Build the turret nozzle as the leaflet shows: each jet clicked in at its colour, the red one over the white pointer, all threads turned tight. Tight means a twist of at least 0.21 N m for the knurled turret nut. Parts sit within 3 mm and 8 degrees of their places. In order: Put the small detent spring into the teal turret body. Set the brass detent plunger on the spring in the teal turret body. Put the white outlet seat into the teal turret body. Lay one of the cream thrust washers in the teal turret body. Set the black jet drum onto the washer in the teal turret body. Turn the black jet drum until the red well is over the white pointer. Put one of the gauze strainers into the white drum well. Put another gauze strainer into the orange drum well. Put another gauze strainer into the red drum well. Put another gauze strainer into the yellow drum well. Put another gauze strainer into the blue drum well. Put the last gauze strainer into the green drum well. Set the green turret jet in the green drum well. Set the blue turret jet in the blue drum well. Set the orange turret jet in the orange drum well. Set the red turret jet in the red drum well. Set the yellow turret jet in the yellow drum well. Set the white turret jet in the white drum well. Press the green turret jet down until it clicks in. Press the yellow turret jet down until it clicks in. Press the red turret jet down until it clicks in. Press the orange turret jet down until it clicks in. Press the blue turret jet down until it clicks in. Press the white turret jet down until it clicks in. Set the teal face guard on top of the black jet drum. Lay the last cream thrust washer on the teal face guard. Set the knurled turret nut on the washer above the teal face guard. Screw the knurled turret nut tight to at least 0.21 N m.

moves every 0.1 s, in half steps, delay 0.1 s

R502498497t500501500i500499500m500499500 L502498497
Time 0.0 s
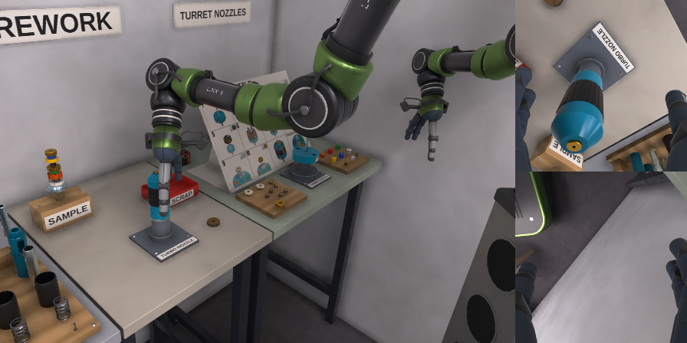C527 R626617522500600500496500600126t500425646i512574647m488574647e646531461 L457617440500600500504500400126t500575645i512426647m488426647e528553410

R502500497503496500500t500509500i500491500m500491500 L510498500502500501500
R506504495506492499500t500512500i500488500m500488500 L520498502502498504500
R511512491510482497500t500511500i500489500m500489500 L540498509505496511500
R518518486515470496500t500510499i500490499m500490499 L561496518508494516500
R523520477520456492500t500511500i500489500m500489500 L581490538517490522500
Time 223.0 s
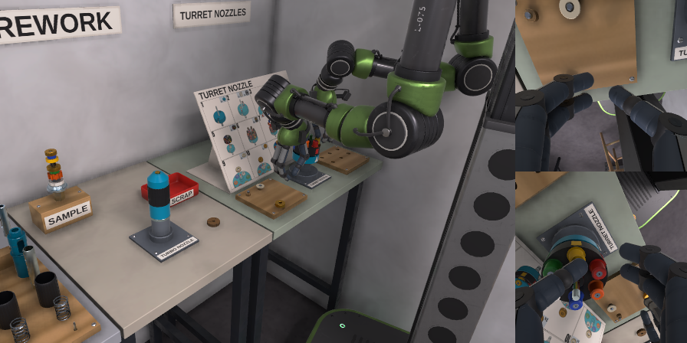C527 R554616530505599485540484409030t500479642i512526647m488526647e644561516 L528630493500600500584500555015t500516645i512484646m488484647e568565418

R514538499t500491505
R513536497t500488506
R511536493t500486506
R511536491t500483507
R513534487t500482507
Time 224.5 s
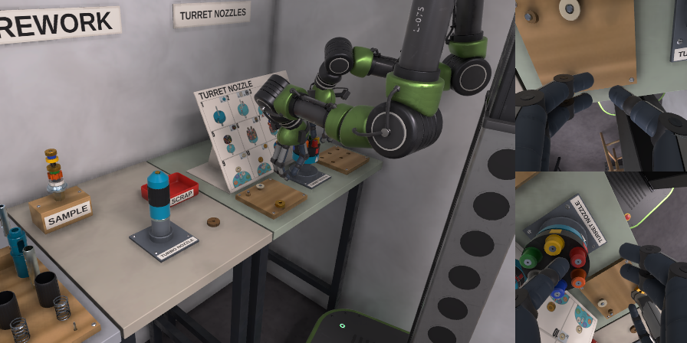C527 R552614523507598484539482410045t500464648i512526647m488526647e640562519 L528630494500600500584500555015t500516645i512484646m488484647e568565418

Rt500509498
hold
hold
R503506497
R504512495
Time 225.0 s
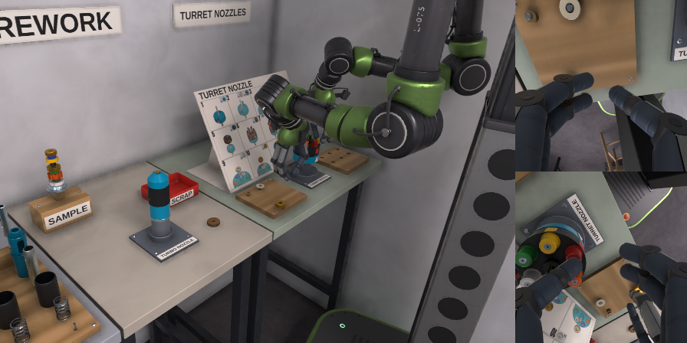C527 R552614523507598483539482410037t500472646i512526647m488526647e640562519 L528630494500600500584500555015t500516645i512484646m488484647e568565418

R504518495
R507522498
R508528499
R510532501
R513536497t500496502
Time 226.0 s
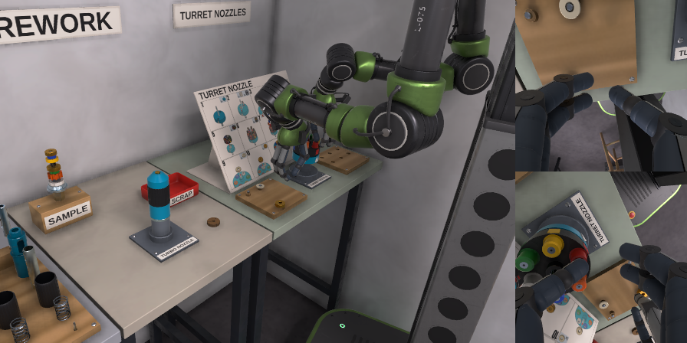C527 R552617523505599486540486409030t500480642i512526647m488526647e642561520 L528630493500600500584500555015t500516645i512484646m488484647e568565418

R509536492t500486506
R511534491t500484507
R509522492t500482507
R509508495t500481507
R507496498t500481506
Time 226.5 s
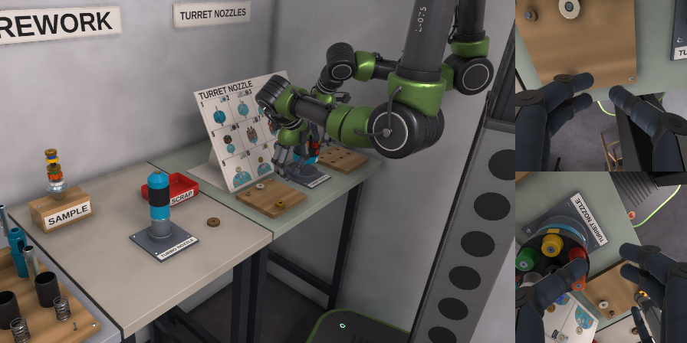C527 R552616523505599486539485409033t500476645i512526647m488526647e642562520 L528630493500600500584500555015t500516645i512484646m488484647e568565418

R500486497t500482504
R472488493
R446492489
R449496489t500500499
Rt500509497
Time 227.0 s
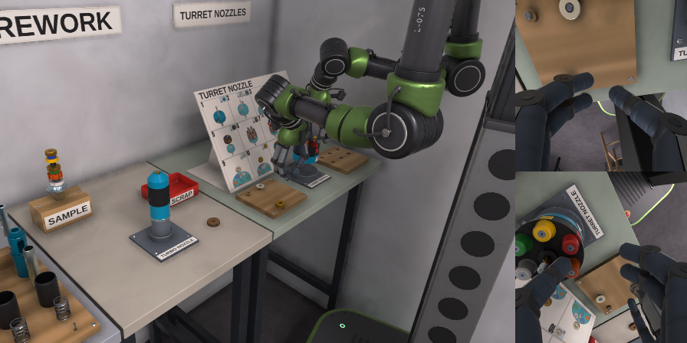C527 R546614521507598484539482410049t500460649i512526647m488526647e634563519 L528630494500600500584500555015t500516645i512484646m488484647e568565418

Rt500511497
Rt500509498
Rt500505499
hold
hold
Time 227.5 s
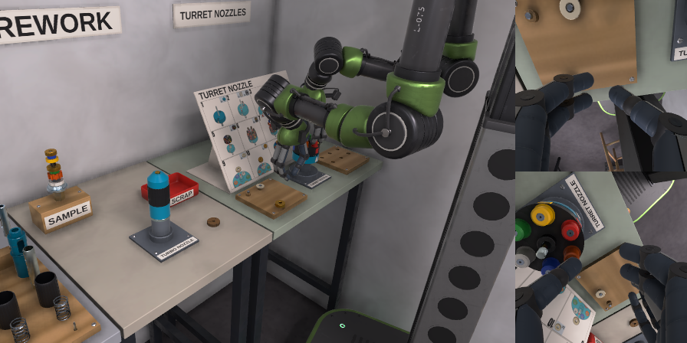C527 R545613520508598483539482410037t500472646i512526647m488526647e633564519 L528630494500600500584500555015t500516645i512484646m488484647e568565418

R501506498
R501512498
R503518500
R503522500
R504526501
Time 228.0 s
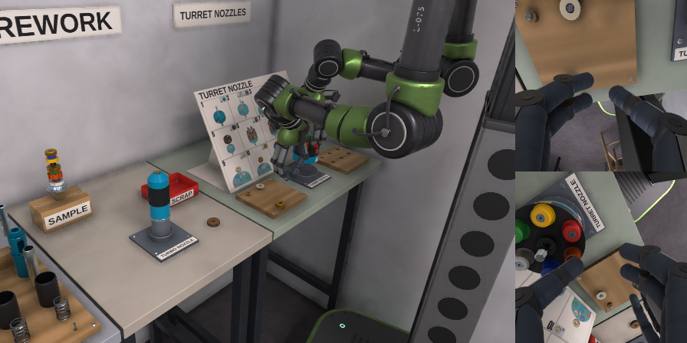C527 R545615521507598484539482410034t500475645i512526647m488526647e633563519 L528630494500600500584500555015t500516645i512484646m488484647e568565418

R506532499
R508536496t500494502
R509538495t500491503
R512536495t500488504
R515536494t500486505
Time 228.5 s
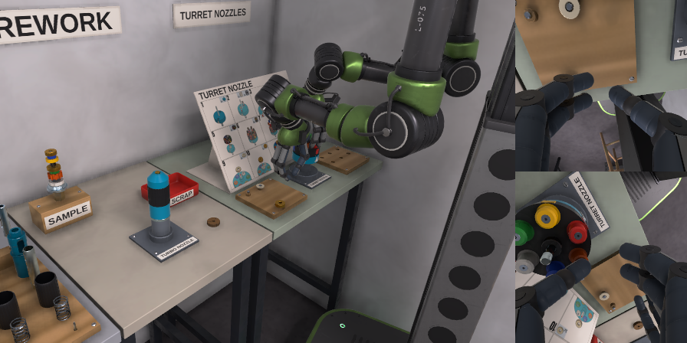C527 R544617521505599486539485409027t500482641i512526647m488526647e634563519 L528630493500600500584500555015t500516645i512484646m488484647e568565418

R513534497t500484506
R511534499t500482507
R508534499t500480507
R507532495t500478507
R508520494t500477507
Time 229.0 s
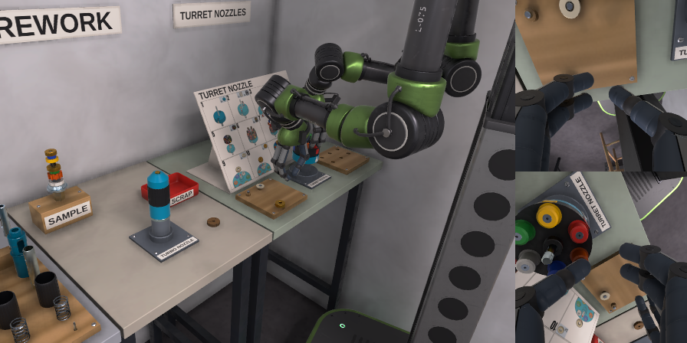C527 R544617521505599486539485409028t500481642i512526647m488526647e634563519 L528630493500600500584500555015t500516645i512484646m488484647e568565418

R509506492t500475507
R507494495t500476506
R502484501t500478505
R482488524
R463492542t500488501
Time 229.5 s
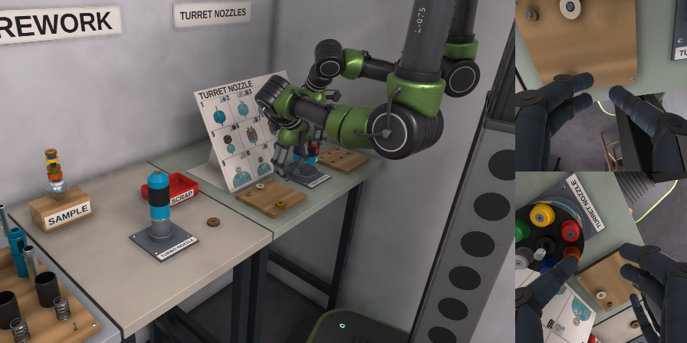C527 R544614521507599484539483410050t500459649i512526647m488526647e633564519 L528630493500600500584500555015t500516645i512484646m488484647e568565418

R464496537t500508498
Rt500508497
Rt500504497
Rt500505498
hold
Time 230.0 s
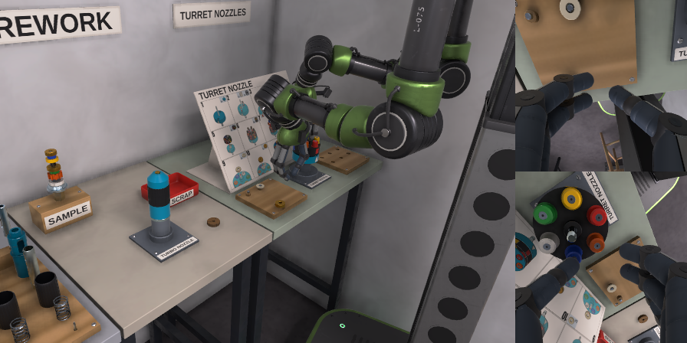C527 R539614526508598483539482410038t500471646i512526647m488526647e628564518 L528630494500600500584500555015t500516645i512484646m488484647e568565418

Rt500502500
hold
R504498498
hold
R503500497
hold
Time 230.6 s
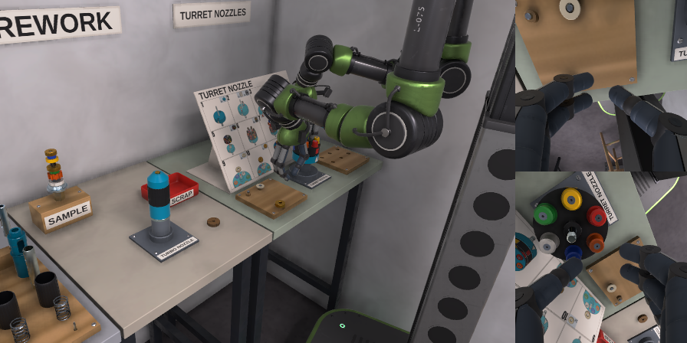C527 R539613526508598483539482410036t500473646i512526647m488526647e628564518 L528630494500600500584500555015t500516645i512484646m488484647e568565418

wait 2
R504504498
R503512497
R504518498
R503522500
R504526501
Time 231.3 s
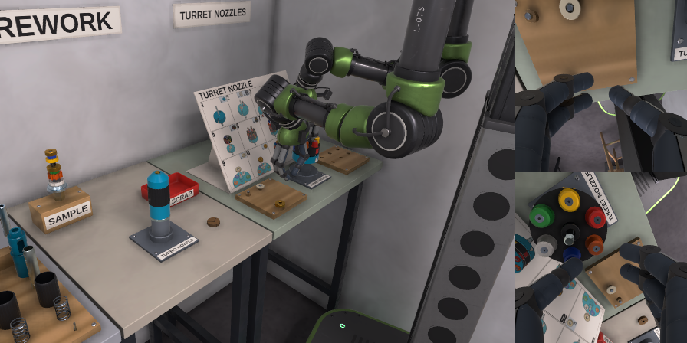C527 R539615526507598484539482410035t500474645i512526647m488526647e628564518 L528630494500600500584500555015t500516645i512484646m488484647e568565418

R506532499
R506536499t500495502
R507538498t500492503
R509538495t500489504
R515536492t500486505
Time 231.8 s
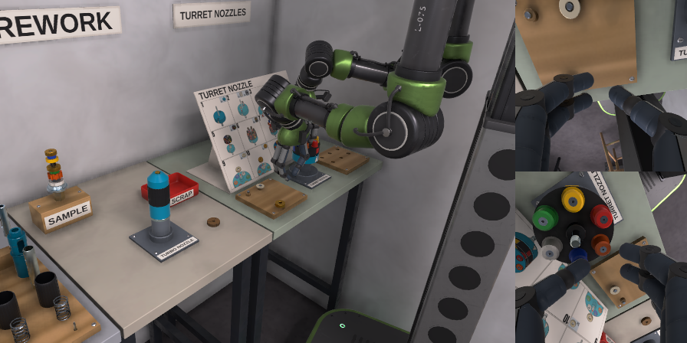C527 R539617527506599486539485409027t500482641i512526647m488526647e628564518 L528630493500600500584500555015t500516645i512484646m488484647e568565418

R516534493t500484506
R517534496t500482507
R514534499t500481507
R511532499t500480507
R509522495t500478507
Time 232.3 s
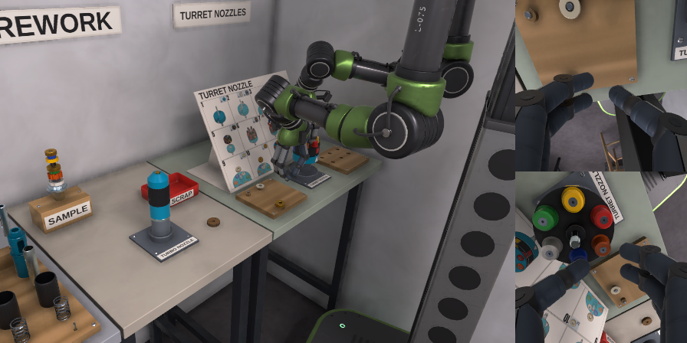C527 R539617526505599486540485409029t500480642i512526647m488526647e629564518 L528630493500600500584500555015t500516645i512484646m488484647e568565418

R509508492t500477507
R508494491t500477506
R507486498
R511488527
R516492555t500490501
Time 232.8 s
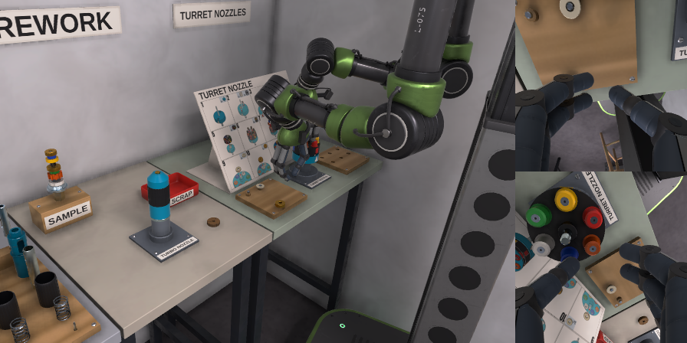C527 R540614525507599485539483410047t500463649i512526647m488526647e629564518 L528630493500600500584500555015t500516645i512484646m488484647e568565418

R515496551t500506498
Rt500513497
Rt500514497
Rt500509498
hold
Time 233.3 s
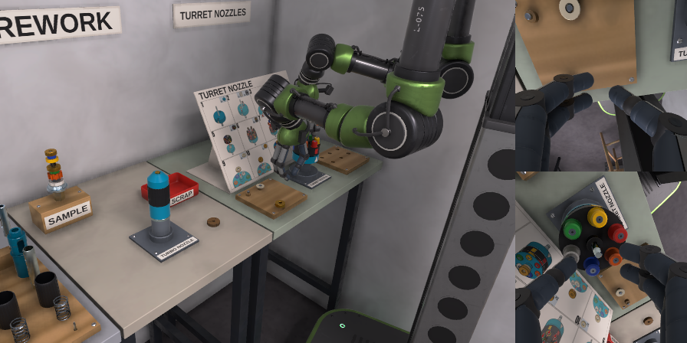C527 R542613533508598483539482410039t500470646i512526647m488526647e630564517 L528630494500600500584500555015t500516645i512484646m488484647e568565418

hold
hold
R500500500
hold
hold
R503506500
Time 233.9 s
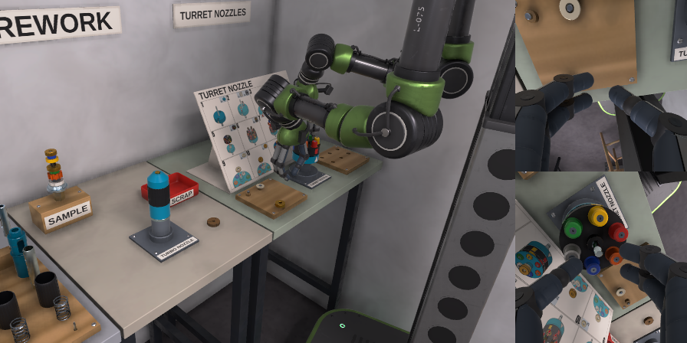C527 R541614533508598483539482410036t500473646i512526647m488526647e629564517 L528630494500600500584500555015t500516645i512484646m488484647e568565418

R504512501
R506518502
R505520504
R507528504
R509534502t500497501
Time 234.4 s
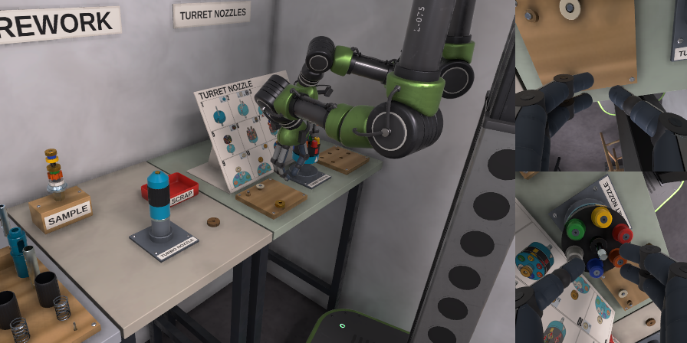C527 R541616534506599484539483410032t500477644i512526647m488526647e630564517 L528630493500600500584500555015t500516645i512484646m488484647e568565418

R509538502
R510540501t500492503
R511538496t500489505
R511536491t500486506
R515534489t500484507
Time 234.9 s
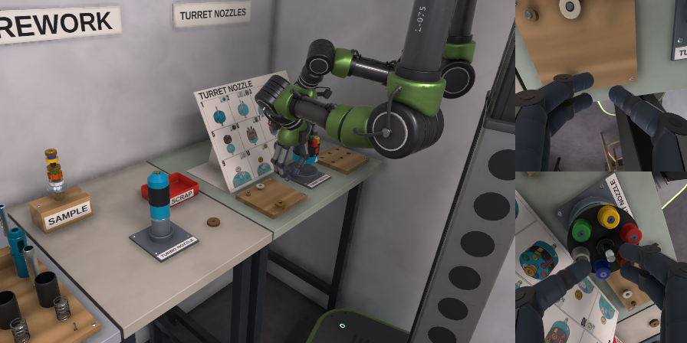C527 R540617535505599486540485409027t500482641i512526647m488526647e630564517 L528630493500600500584500555015t500516645i512484646m488484647e568565418

R519534490t500482507
R519536493t500481507
R517534496t500480507
R511524493t500480507
R503510490t500480506
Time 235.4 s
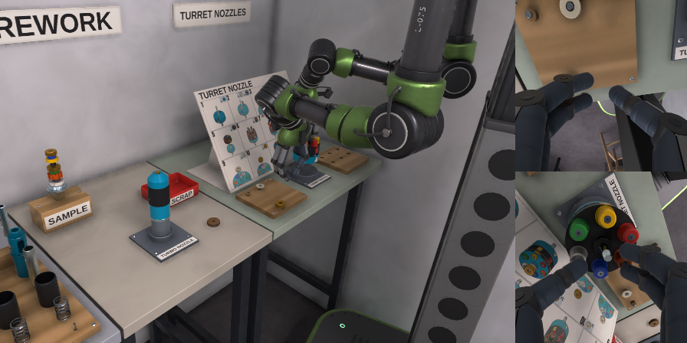C527 R541616534505599487540486409032t500477644i512526647m488526647e631564517 L528630493500600500584500555015t500516645i512484646m488484647e568565418

R500498487t500480505
R499488489
R498488493
hold
Rt500505498
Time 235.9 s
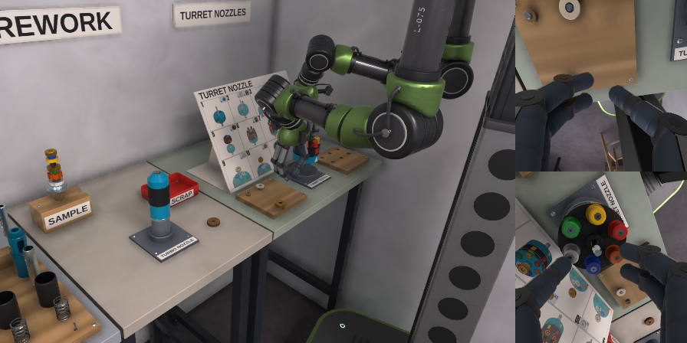C527 R541614532507598484539482410051t500458649i512526647m488526647e629564517 L528630494500600500584500555015t500516645i512484646m488484647e568565418

Rt500513497
Rt500513497
Rt500508498
hold
R502492501t500502499
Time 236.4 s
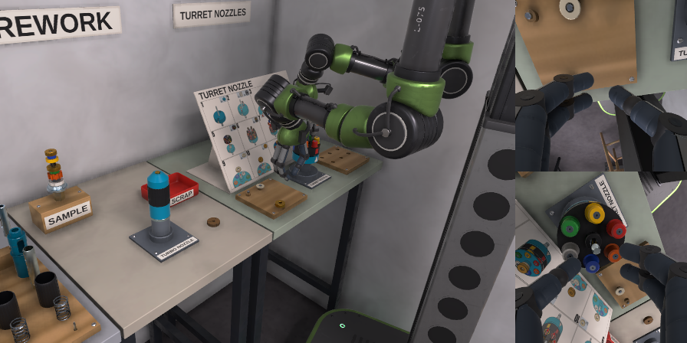C527 R541613532508598483539482410037t500472646i512526647m488526647e629564517 L528630494500600500584500555015t500516645i512484646m488484647e568565418

R502476501
R507466504502498501500
R517468511503492503500
R530482523506484502500
R544500534509474505500
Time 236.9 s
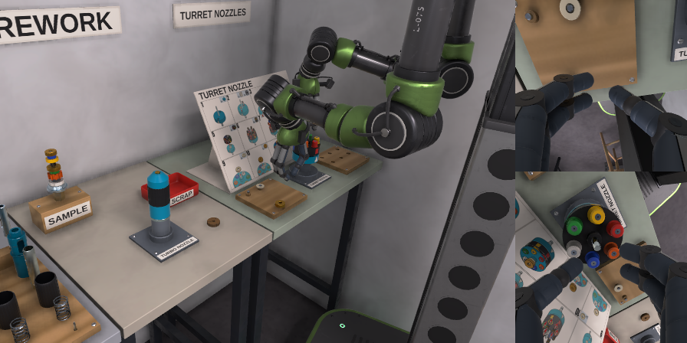C527 R543608535507599485543484411036t500473645i512526647m488526647e631564517 L528630494500600500584500555015t500516645i512484646m488484647e568565418

R554516545512468507500
R561528551514464509500
R560538553514462509500
R556548549512462510500
R545550540512468510500
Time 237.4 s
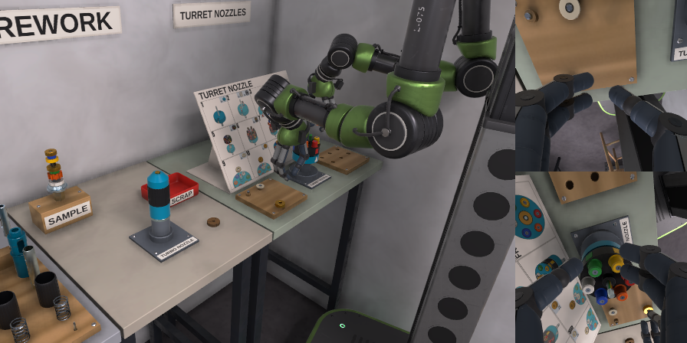C527 R555615546504600495566494425036t500473645i512526647m488526647e646560509 L528630494500600500584500555015t500516645i512484646m488484647e568565418

R533544530511476509500
R519532518508484506500
hold
hold
hold
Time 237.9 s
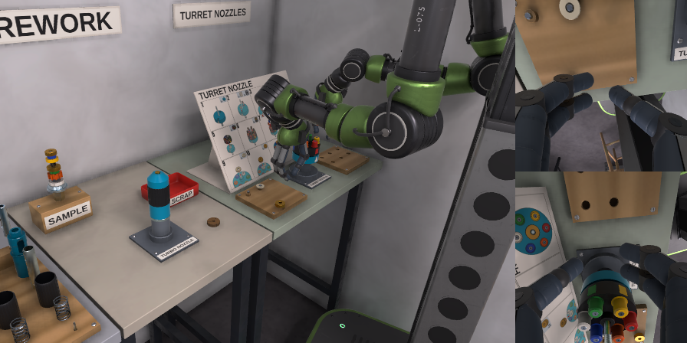C527 R559621550500600500575500433036t500473645i512526647m488526647e650558504 L528630494500600500584500555015t500516645i512484646m488484647e568565418

hold
R504482508500506500500t500503499i500497499m500498499
R506460518500514500500t500513496i500489497m500490497
R509430533500524500500t500503500i500497500m500497500
R510410545501534498500t500513496i500490497m500489497
R512398554501540498500t500496502i500503501m500502501
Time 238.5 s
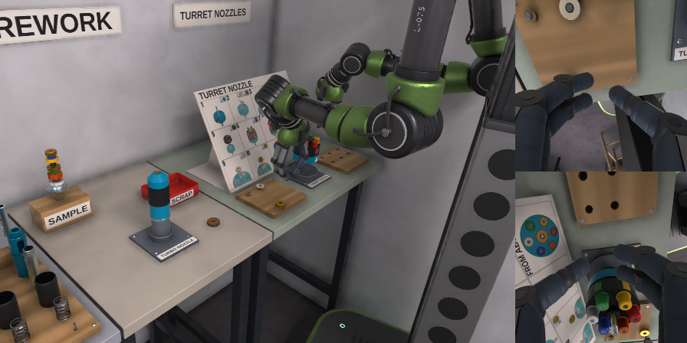C527 R559613554500600500568500427023t500480644i512520645m488521645e648558503 L528630494500600500584500555015t500516645i512484646m488484647e568565418

R512392557501544498500t500495502
R513390560500546497500i500505502m500505502
R513390560500546497500
R512394557500544497500
R513402553501540498500
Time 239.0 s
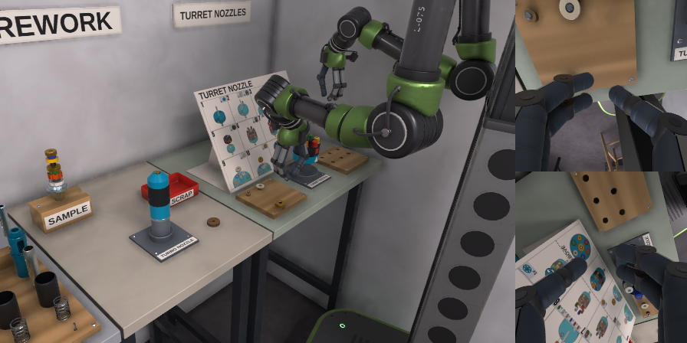C527 R562590567501600500540500408028t500477645i512522646m488522646e634563507 L528630494500600500584500555015t500516645i512484646m488484647e568565418

R511420543501532498500
R508440530501524498500
R504464517500514497500
hold
hold
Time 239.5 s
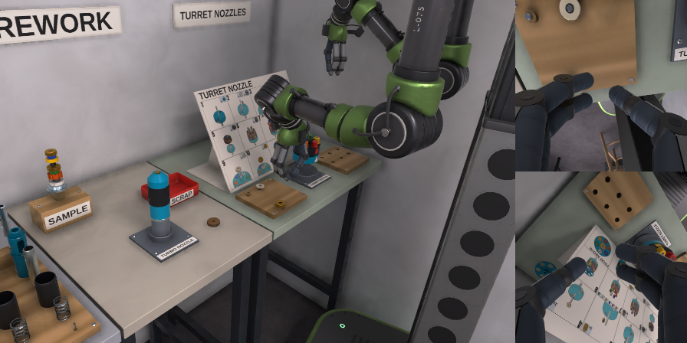C527 R563576575502600500521500402029t500477645i512522646m488522646e624564513 L528630494500600500584500555015t500516645i512484646m488484647e568565418

hold
hold
R501494498 L501494498
R501482498e501482498 L501480498e501482498
R501464498e503464497 L501464498e501464498
R503452497e505450497 L501452498e500450500
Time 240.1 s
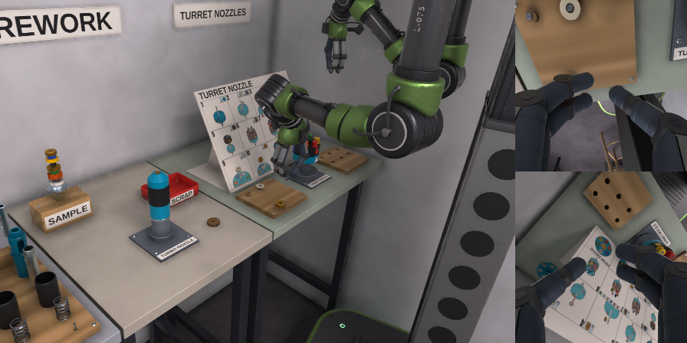C527 R563574575502600500520500402029t500477645i512522646m488522646e624562513 L528628494500600500584500555015t500516645i512484646m488484647e568562418

R503454497e504450498 L501454498e500450500
R503466497e503464497 L501466498e500464500
R501482498 L501482498
hold
hold
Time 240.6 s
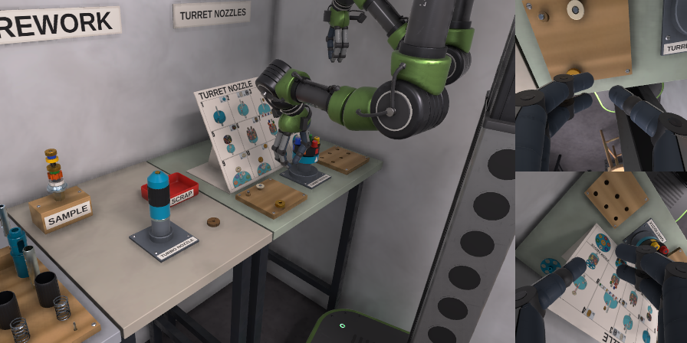C527 R563566575502600500520500402029t500477645i512522646m488522646e624555513 L528620494500600500584500555015t500516645i512484646m488484647e568555418

hold
hold
hold
B502500504
B507498516
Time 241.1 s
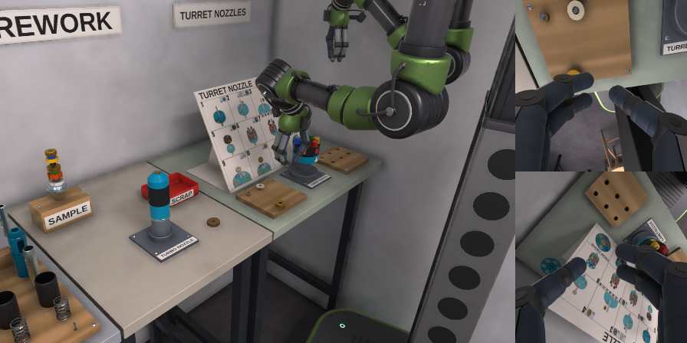C527 R563566575502600500521500402029t500477645i512522646m488522646e624555513 L528620493500600500583500555015t500516645i512484646m488484647e568555418

B514496533
B520494548
L494502503500500500500 B525492558
B527492561
R499500501 B525493558
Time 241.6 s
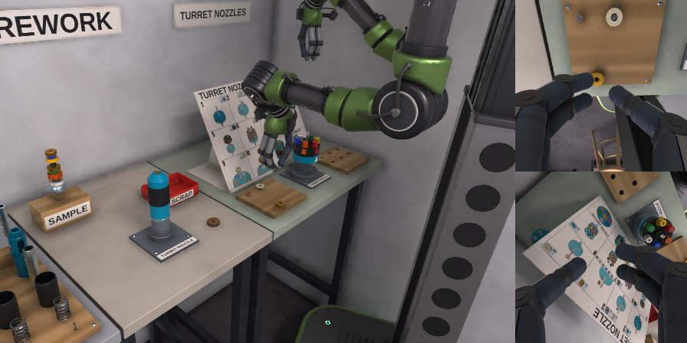C527 R534566573502600500538500408029t500477645i512522646m488522646e605555523 L514620486500600500572500569015t500516645i512484646m488484647e568555419

B521494549
R508496494501500502500 B515495536
B507498518
hold
hold
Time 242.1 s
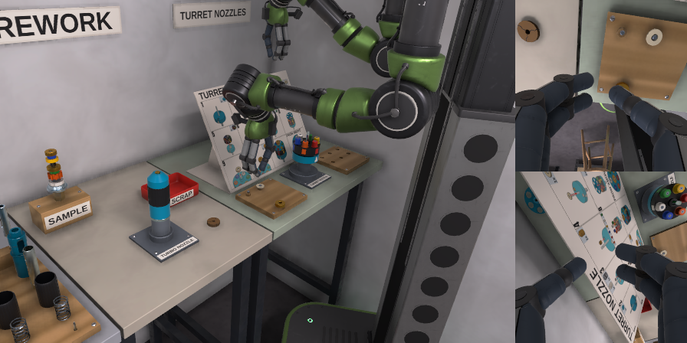C527 R516566569502600501548500413029t500477645i512522646m488522646e594555527 L506621480500600500564500577015t500516645i512484646m488484647e568555419

hold
R496500501
hold
hold
hold
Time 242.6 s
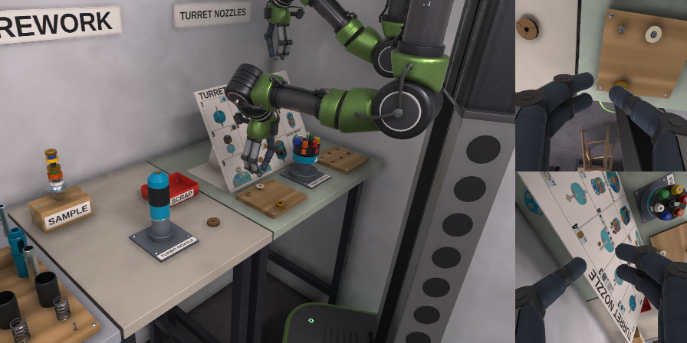C527 R516566569502600501548500412029t500477645i512522646m488522646e593555527 L507620480500600500564500577015t500516645i512484646m488484647e567555419

hold
hold
R497502517500506500500
R485510536500512500500
R472524564500520500500
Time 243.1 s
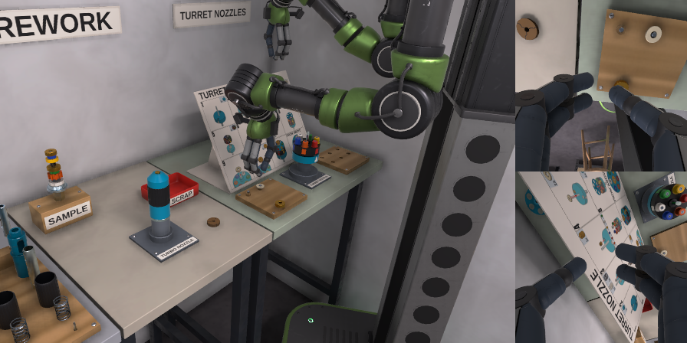C527 R516567571502600501546500411029t500477645i512522646m488522646e591555528 L507620480500600500564500577015t500516645i512484646m488484647e567555419

R465536585500526500500
R463548601501532502500
R464558609501536502500
R471568610501538502500
R479578607501540502500
